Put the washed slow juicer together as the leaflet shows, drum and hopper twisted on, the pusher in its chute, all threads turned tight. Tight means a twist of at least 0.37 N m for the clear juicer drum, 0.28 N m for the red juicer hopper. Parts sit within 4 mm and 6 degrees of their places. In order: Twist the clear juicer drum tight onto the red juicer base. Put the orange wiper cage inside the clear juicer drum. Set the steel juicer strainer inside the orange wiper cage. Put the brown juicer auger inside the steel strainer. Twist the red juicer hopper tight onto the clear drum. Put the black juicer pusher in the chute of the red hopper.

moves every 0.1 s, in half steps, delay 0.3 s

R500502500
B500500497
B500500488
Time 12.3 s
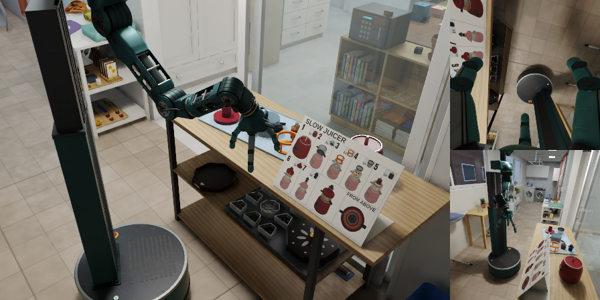C534 R522694526503600497406502465148t500416653i573542653m427542653e457666558

B500500474
R499500497 B500500461
B500500449
B500500439
R499502498 B500500430
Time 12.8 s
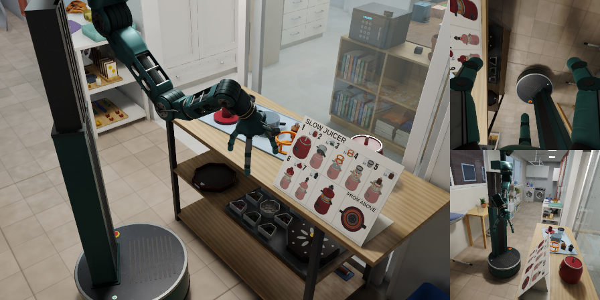C534 R519694520503600497405502469148t500416653i573542653m427542653e456666556

B500500425
B500500420
R498500500 B500500419
B500500418
B500500420
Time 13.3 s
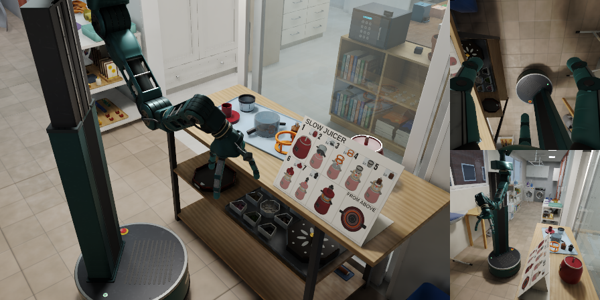C534 R502694495502600496401502489148t500416653i573542653m427542653e447666542

B500500425
B500500432
B500500441
R502502501 B500500451
B500500462
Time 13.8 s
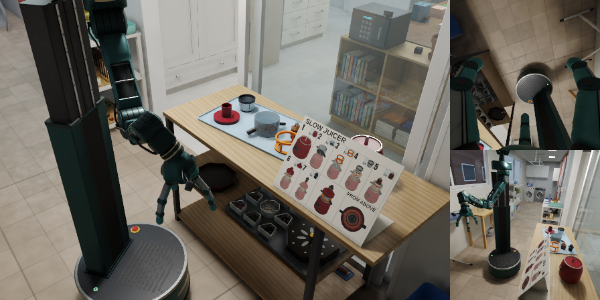C534 R469694467501600496402502518148t500416653i573542653m427542653e430666528

B500500474
R503502501 B500500488
R503502503 B504500497
B513500501
B524500501
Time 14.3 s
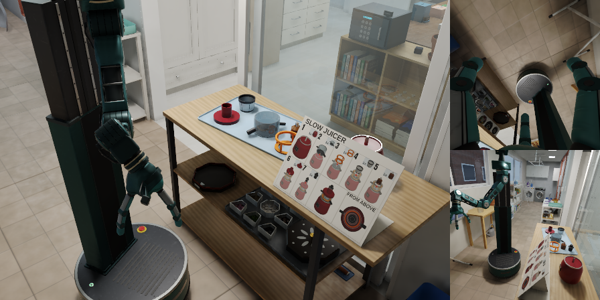C534 R448694456501600496406502533148t500416653i573542653m427542653e419666522

R508504497 B535500501
B545500501
B554500500
B560500500
B566500500
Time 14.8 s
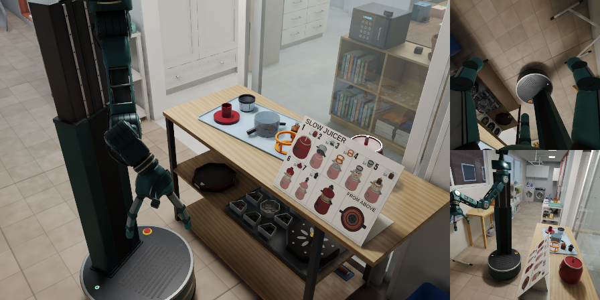C534 R455693452501600495406502534148t500416653i573542653m427542653e427666518

B570500501
B573500500
B572500500
B570500500
B567500501
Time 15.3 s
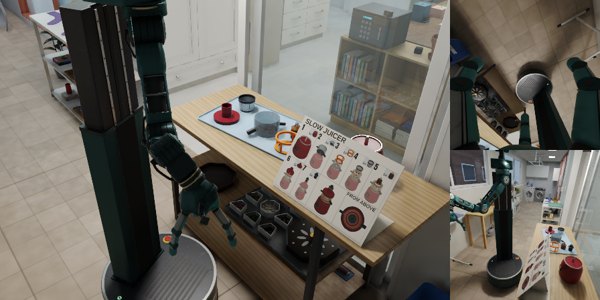C534 R486693436501600496406502534148t500416653i573542653m427542653e454666504

B562500501
B555500501
B546500500
B536500500
B526500500
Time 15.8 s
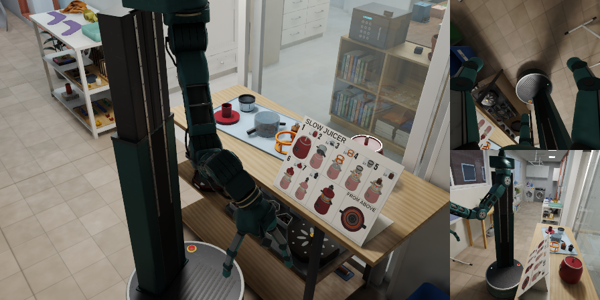C534 R517694420500600496406502534148t500416653i573542653m427542653e485666488

B515500500
B505500502
B500500511
B499500525
R501500502 B500500540
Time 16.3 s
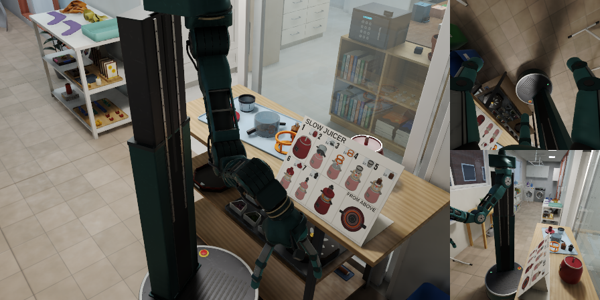C534 R530694413500600496406501534148t500416653i573542653m427542653e501666480

B500500552
R508504500 B500500563
R504502501 B500500571
B500500577
B500500579
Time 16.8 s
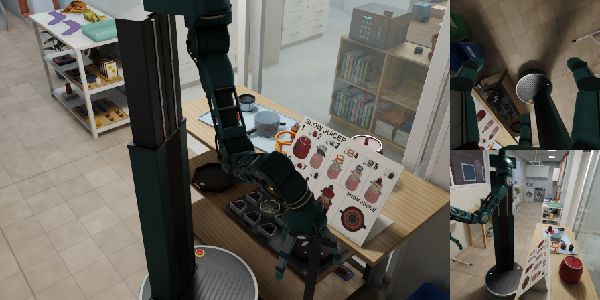C534 R543694420501600496403502524148t500416653i573542653m427542653e507666483

R500500502 B500500580
B500500578
B500500572
B500500564
R498502500 B500500554
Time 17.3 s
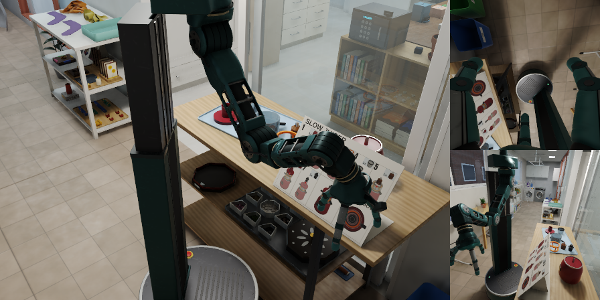C534 R575693444502600496400502498148t500416653i573542653m427542653e524666496

B500500542
R497502497 B500500527
B500500513
R497502495
hold
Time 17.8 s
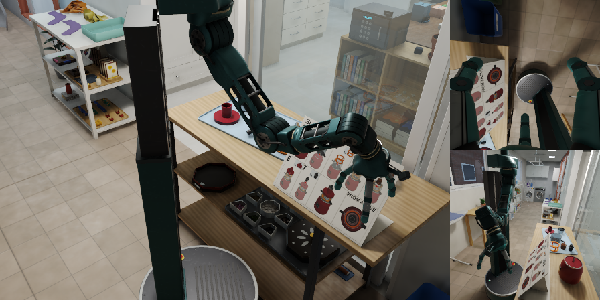C534 R596694470503600496403502475148t500416653i573542653m427542653e534666508

hold
hold
hold
R516498517502492501500
R534494534502484501500
R558488555497476495500
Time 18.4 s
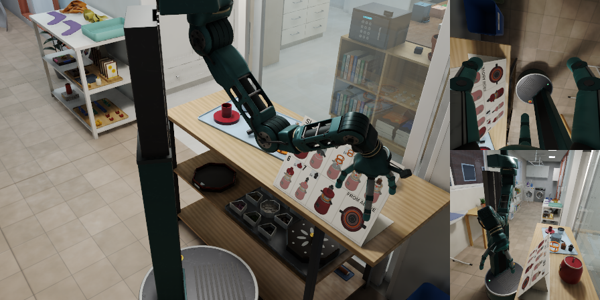C534 R597694471503600497403502474148t500416653i573542653m427542653e535666510

R573488569494470490500
R582484580491464487500
R582484582489464487500
R582484582490464485500
R579484583491464485500
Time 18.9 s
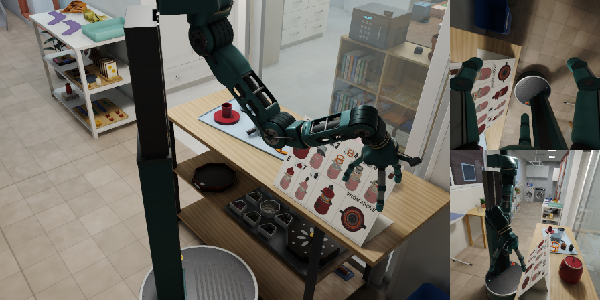C534 R607692481506600496409504460148t500416653i573542653m427542653e540664513

R575484584493464486500
R571486589493464486500
R565488596493466488500
R560488601495468488500
R549490604496468491500
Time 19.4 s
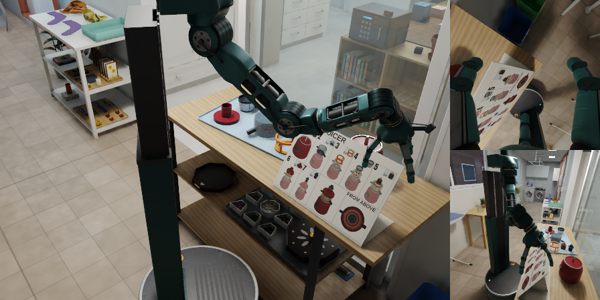C534 R628687502520598492427509432148t500416653i573542653m427542653e550660522

R541492608496470491500
R535494611498472493500
R526496612500472494500
R517498616499474496500
R508500616499476498500
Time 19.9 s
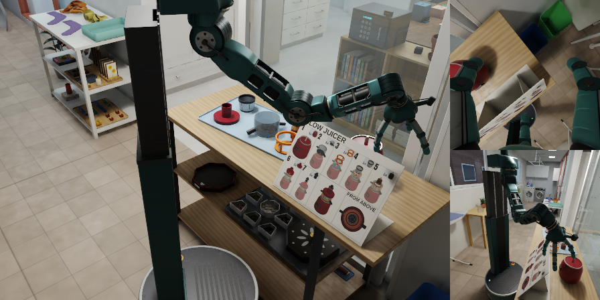C534 R642684528531595495450511414148t500416653i573542653m427542653e557657533

R502502616500478500500
R498502615502478501500
R494502616502478501500
R487502617500478500500
R482504615499476502500
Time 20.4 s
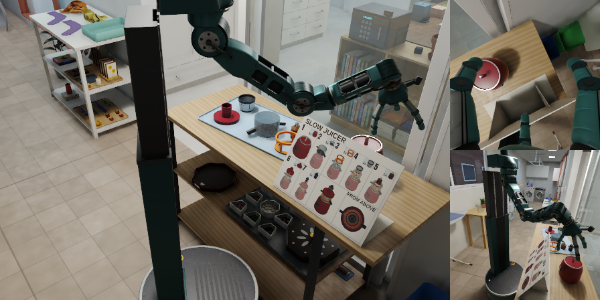C534 R646683558534594501471511405148t500416653i573542653m427542653e560656546

R476504614499476504500
R472504613499476504500
R466506611499476504500
R459508609499476504500
R453508607498476506500
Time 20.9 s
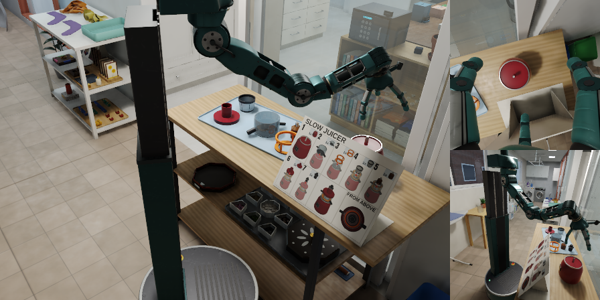C534 R642684588532595507491510401148t500416653i573542653m427542653e561655560

R447508604497474505500
R444506601497474505500
R440506600497472505500
R437506597497470505500
R430506593495468505500
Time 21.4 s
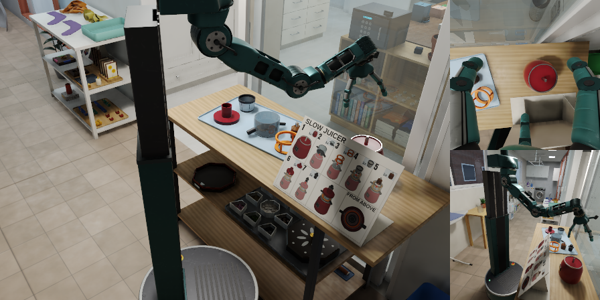C534 R631685615526596511512508401148t500416653i573542653m427542653e559654573

R423504587495466505500
R419502578495462505500
R415500569495460503500
R411500561493460502500
R408502556493462504500
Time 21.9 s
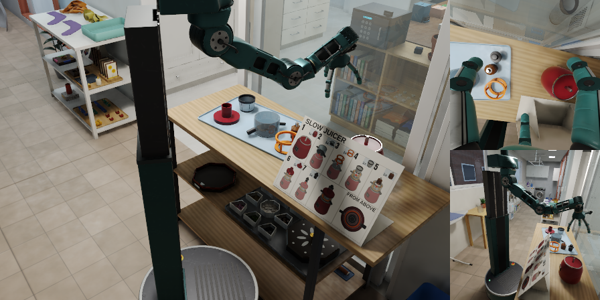C534 R616686638520597512535505406148t500416653i573542653m427542653e554652587

R405504555492462506500
R401506554492464506500
R396510555490466508500
R397512553490468508500
R397514553490470508500
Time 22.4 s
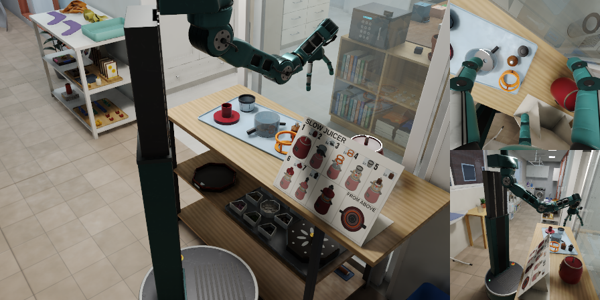C534 R591686655512599512567501425148t500416653i573542653m427542653e547653597

R397518551490472508500
R405522545488470507500
R421526539490466508500
R452528524495464505500
R481528509498466501500
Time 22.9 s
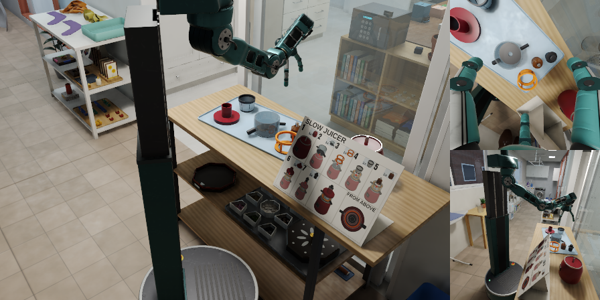C534 R564689669504600505585499447148t500416653i573542653m427542653e536652608

R496524499500472500500
R500516500500482500500
R500510500499490502500
hold
hold
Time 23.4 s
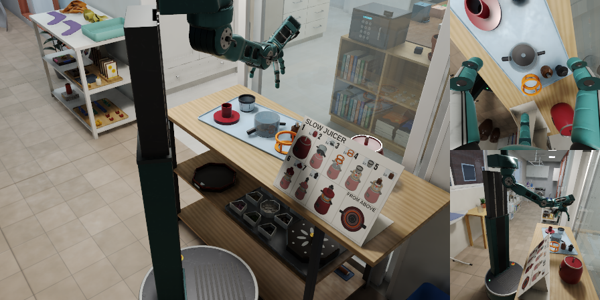C534 R552696674501600500596499474148t500416653i573542653m427542653e533647615

hold
hold
R501508498e499512498
R501518498e499524498
R500534500e499536498
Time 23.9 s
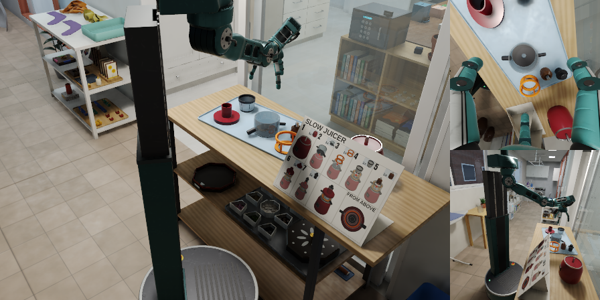C534 R552697674500600500598500478148t500416653i573542653m427542653e533645616

R500544500e500544500
R500556500e499550498
R500564500e499552498
R500560500e499550498
R500552500e498550499
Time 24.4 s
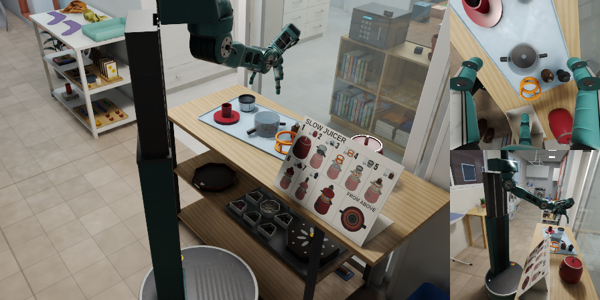C534 R552704674500600500598500478148t500416653i573542653m427542653e533652616

R500548500e498550499
R500546500e500548500
R500548500e500550500
R502548501e500550500
R500552500e499550498
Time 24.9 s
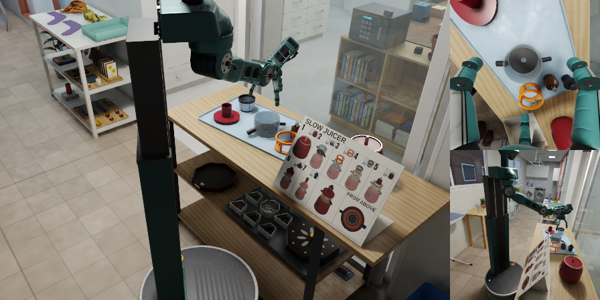C534 R552718674500600500598500478148t500416653i573542653m427542653e533665616

R500550500e499550498
R500550500e498550499
R500544500e500548500
R500536500e500546500
R500522500
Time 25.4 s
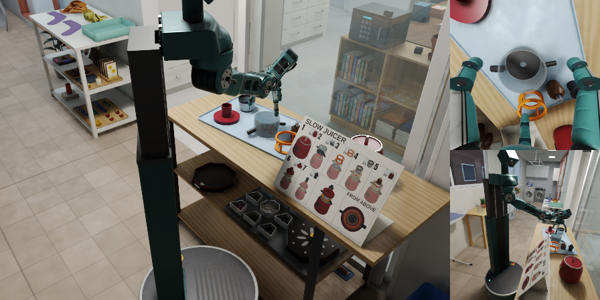C534 R552731674500600500597500478148t500416653i573542653m427542653e533677616

hold
hold
hold
hold
hold
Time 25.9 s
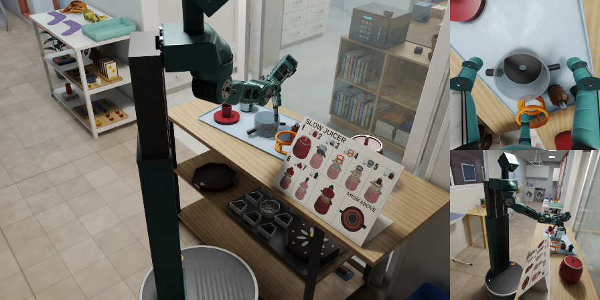C534 R552737674500600500598500478148t500416653i573542653m427542653e533686616

R499508498500506500500t500504500i496498500m504498500
R495512495500512500500t500510500i492495500m508495500
R494518492500516500500t500512500i490494500m510494500
R494524490500516500500t500510500i491495500m509495500
R496538493500512500500t500507500i491495500m509495500
R499550498t500505500i491495500m509495500
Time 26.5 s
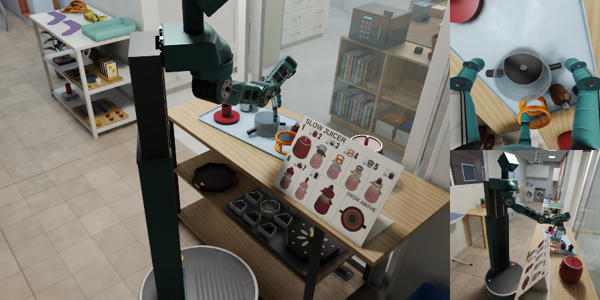C534 R552738674500600500597500474142t500421653i568540653m432540653e532688615

R500548500t500505500i491495500m509495500
R500536500t500506500i501501500m499501500
R498522499t500499500i499499500m501499500
R499514498t500509501i483490500m518490500
Rt500522500i465480496m535480496
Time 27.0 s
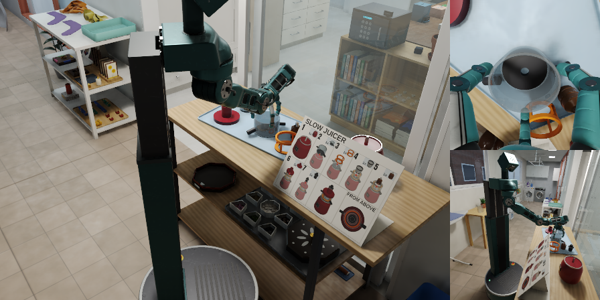C534 R551747672500600500594500466115t500433653i557533652m443533653e531693612

Rt500533498i455474491m544474491
hold
hold
hold
hold
